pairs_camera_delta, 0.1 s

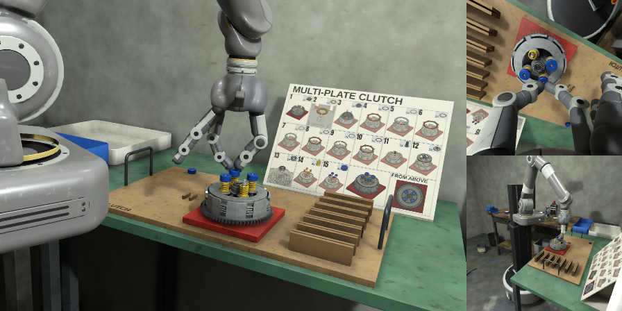R 2 9 868, -8 96 26, -100 -9 4, 0, tips 0 -12 176, 30 110 168, 0 10 179, -30 111 168. Camera 360, 7 -96 -25

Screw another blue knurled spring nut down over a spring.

position x=+0 y=+1 z=+2 rotation rx=-1.9 ry=+25.1 rz=+6.6 thumb thumb_x=+0 thumb_y=+9 thumb_z=-4 index index_x=+0 index_y=-8 index_z=+5 middle middle_x=+0 middle_y=-16 middle_z=-7 ring ring_x=+0 ring_y=-8 ring_z=+5
